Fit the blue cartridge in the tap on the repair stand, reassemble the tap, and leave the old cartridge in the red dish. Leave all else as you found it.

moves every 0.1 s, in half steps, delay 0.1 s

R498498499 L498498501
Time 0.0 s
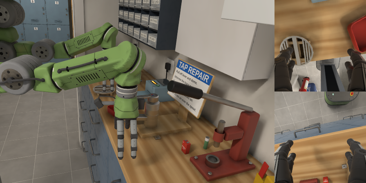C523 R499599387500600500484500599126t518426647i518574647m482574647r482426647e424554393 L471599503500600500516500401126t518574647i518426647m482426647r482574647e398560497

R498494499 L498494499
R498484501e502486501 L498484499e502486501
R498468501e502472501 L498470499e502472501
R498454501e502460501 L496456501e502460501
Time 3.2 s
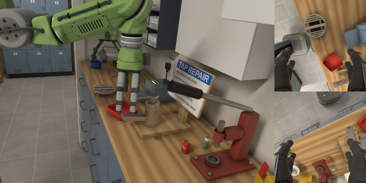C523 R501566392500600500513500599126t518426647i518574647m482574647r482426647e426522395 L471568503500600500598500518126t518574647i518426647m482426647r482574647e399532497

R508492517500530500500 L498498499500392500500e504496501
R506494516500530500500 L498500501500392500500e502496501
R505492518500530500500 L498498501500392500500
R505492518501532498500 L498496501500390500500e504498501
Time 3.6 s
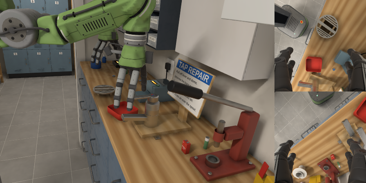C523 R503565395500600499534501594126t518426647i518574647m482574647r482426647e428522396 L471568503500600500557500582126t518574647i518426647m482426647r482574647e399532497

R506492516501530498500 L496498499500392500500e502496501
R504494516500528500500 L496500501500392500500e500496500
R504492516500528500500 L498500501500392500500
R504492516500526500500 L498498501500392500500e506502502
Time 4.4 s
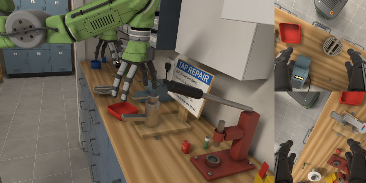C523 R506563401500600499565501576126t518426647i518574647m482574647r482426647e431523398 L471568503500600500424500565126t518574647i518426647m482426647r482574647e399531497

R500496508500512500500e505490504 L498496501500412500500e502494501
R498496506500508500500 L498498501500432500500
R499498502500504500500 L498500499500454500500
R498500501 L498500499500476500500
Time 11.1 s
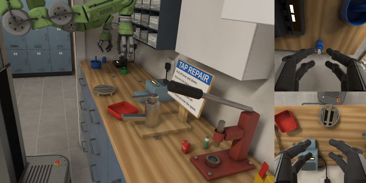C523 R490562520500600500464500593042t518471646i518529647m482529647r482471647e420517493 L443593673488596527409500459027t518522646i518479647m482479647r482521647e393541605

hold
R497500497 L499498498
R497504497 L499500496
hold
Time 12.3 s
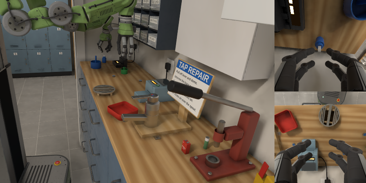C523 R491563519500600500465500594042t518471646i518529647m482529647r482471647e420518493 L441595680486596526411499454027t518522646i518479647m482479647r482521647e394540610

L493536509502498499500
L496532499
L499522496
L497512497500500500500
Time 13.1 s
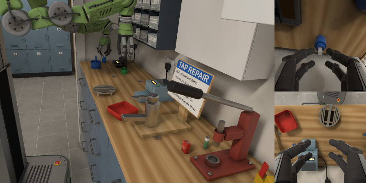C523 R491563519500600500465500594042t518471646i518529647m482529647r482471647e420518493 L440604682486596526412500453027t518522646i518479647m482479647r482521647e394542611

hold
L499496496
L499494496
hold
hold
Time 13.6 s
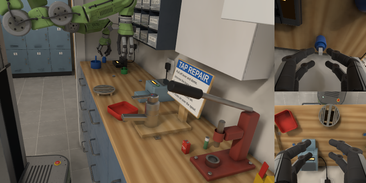C523 R491563519500600500465500594042t518471646i518529647m482529647r482471647e420518493 L440603682486596526412500453027t518522646i518479647m482479647r482521647e394542611

L497498497
hold
Lt500495500i500505500m500505500r500495500
hold
Lt500495500i500505500m500505500r500495500
Lt500495500i500505500m500505500r500495500
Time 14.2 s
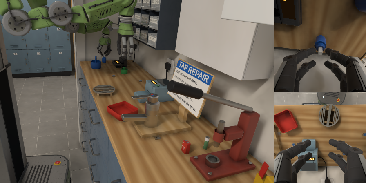C523 R491563520500600500465500594042t518471646i518529647m482529647r482471647e420518493 L440603682486596526412500453020t518518646i518482647m482482647r482518647e394542611

Lt500495500i500505500m500505500r500495500
Lt500495500i500505500m500505500r500495500
Lt500495500i500506500m500506500r500494500
Lt500500501i500501500m500506500r500494500
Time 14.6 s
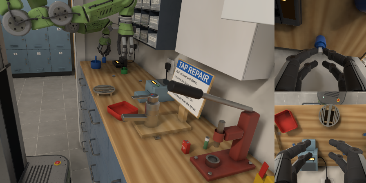C523 R491563520500600500465500594042t518471646i518529647m482529647r482471647e420518493 L440603682486596526412500453009t518512647i518487647m482488647r482512647e394542611

Lt500501500m500506500r500494500
Lt500495498i500508497m500505498r500495498
Lt500486493i500520491m500516491r500484491
Lt500479489i500530483m500526483r500474483
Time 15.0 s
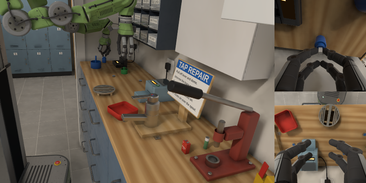C523 R491563519500600500465500594042t518471646i518529647m482529647r482471647e420518493 L440603682486596526412500453006t518511647i518489647m482494647r482506647e394542611

L499490498t500477487i500533480m500528481r500472481
L499478496t500478488
L500462494500502500500i500532481m500527483r500473483
L499448489500506500500
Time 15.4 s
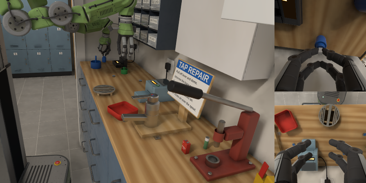C523 R491563520500600500465500594042t518471646i518529647m482529647r482471647e420518493 L440602682486596526412500453004t518510646i518490646m482495645r482505645e394542611

L501446484500514500500
L503456474500526500500
L507466462500536500500
L512470451500538500500
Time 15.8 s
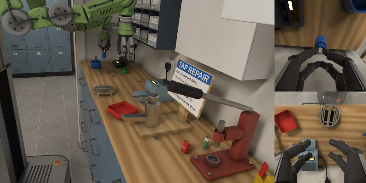C523 R491563519500600500465500594042t518471646i518529647m482529647r482471647e420518493 L441591678490596528406500466004t518510646i518490646m482495645r482505645e391541606

L514474444500538500500
L513480439499538502500
L514484435499538502500
L514484435500538500500
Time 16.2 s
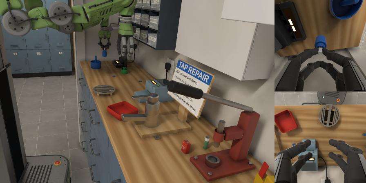C523 R491563519500600500465500594042t518471646i518529647m482529647r482471647e420518493 L444587668497595530401500490004t518510646i518490646m482495645r482505645e388543600

L514486435500538500500
L514488437500538500500
L514490437498538499500
L514490435498538499500e483496472
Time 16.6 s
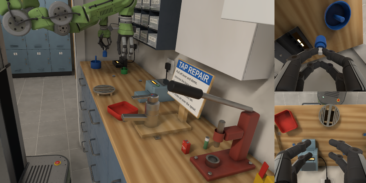C523 R491563519500600500465500594042t518471646i518529647m482529647r482471647e420518493 L447584655505595530402500517004t518510646i518490646m482495645r482505645e384545593

L512490435500538500500
L512490435500538500500
L510492434500538500500
L510494434500538500500
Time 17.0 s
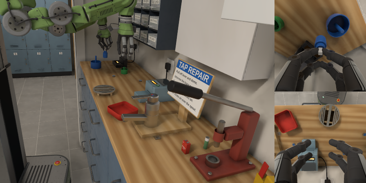C523 R491563519500600500465500594042t518471646i518529647m482529647r482471647e420518493 L451583642513595527410500544004t518510646i518490646m482495645r482505645e379545587

L510496436500536500500
L510494436498538501500
L508496436498538501500
L507496438500538500500
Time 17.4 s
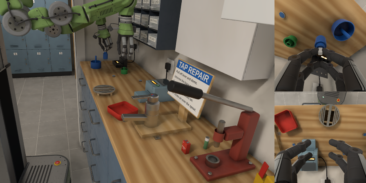C523 R491563519500600500465500594042t518471646i518529647m482529647r482471647e420518493 L454582629519595523425499566004t518510646i518490646m482495645r482505645e376546582

L508498442500538500500
L507496446498538499500
L505496454498538499500
L505498462500538500500
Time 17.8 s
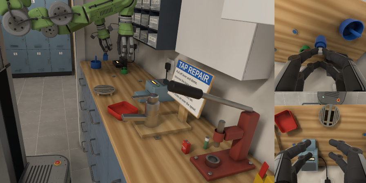C523 R491563519500600500465500594042t518471646i518529647m482529647r482471647e420518493 L456581615525596515449500586004t518510646i518490646m482495645r482505645e372547578

L502500470500538500500
L503498474498538499500
L501496482498530499500
L498498491
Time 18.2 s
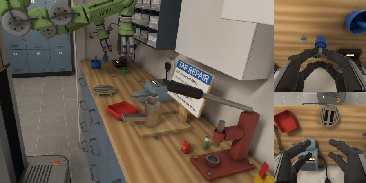C523 R491563519500600500465500594042t518471646i518529647m482529647r482471647e420518493 L457581609528595509472500596004t518510646i518490646m482495645r482505645e371546578

hold
L498498499500500500500
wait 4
L496500499
hold
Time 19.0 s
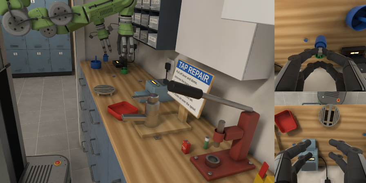C523 R491563519500600500465500594042t518471646i518529647m482529647r482471647e420518493 L458581609529596507478500598004t518510646i518490646m482495645r482505645e371546578

hold
L498498499
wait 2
B501495500
B503486500
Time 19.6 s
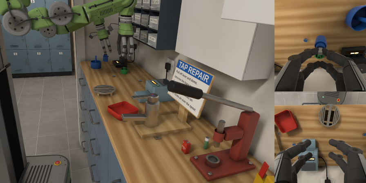C523 R491563519500600500465500594042t518471646i518529647m482529647r482471647e420518492 L457581608529596506478500598004t518510646i518490646m482495645r482505645e371546577

B506476500
B508466500
R502502486 B509457500
B511450500
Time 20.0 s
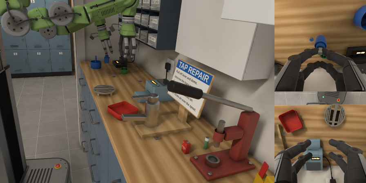C523 R496563507500600500465500594042t518471646i518529647m482529647r482471647e425518479 L462582596529596506478500598004t518510646i518490646m482495645r482505645e376546565

B512444500
B514439500
B514436500
B515435500
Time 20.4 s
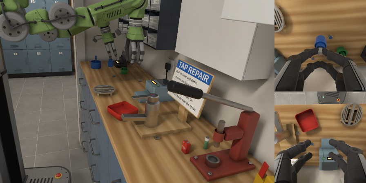C523 R505563483500600500465500594042t518471646i518529647m482529647r482471647e435518456 L472581572529596506478500598004t518510646i518490646m482495645r482505645e386546541

B514435500
B514436500
Lt500479489i500533480 B513440500
B512445500
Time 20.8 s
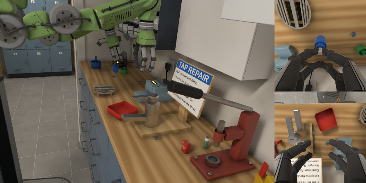C523 R514563460500600500465500594042t518471646i518529647m482529647r482471647e442518437 L481581549529596507478500598004t518510646i518490646m482495645r482505645e393546522

B511451500
B509459500
B507467500
B505477500
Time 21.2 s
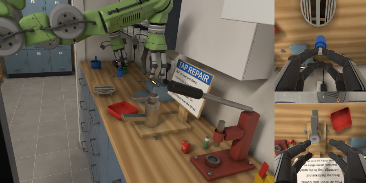C523 R522563439500600500465500594042t518471646i518529647m482529647r482471647e451518414 L489581529529596507478500598004t518510646i518490646m482495645r482505645e402546499

B503487500
hold
hold
hold
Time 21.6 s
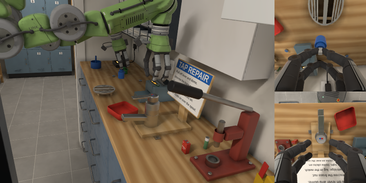C523 R523563437500600500465500594042t518471646i518529647m482529647r482471647e452518411 L490581526529596507478500598004t518510646i518490646m482495645r482505645e404546496

hold
hold
hold
hold
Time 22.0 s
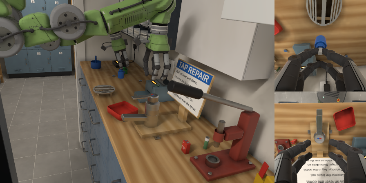C523 R523563438500600500465500594042t518471646i518529647m482529647r482471647e453518411 L490581527529596506478500598004t518510646i518490646m482495645r482505645e404546496

hold
hold
hold
R497514503
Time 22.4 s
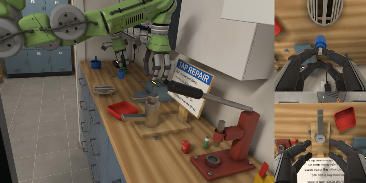C523 R523563437500600500465500594042t518471646i518529647m482529647r482471647e453518411 L490581527529596507478500598004t518510646i518490646m482495645r482505645e404546496

R499534504
R498556501500502500500
R499566498
R499566498
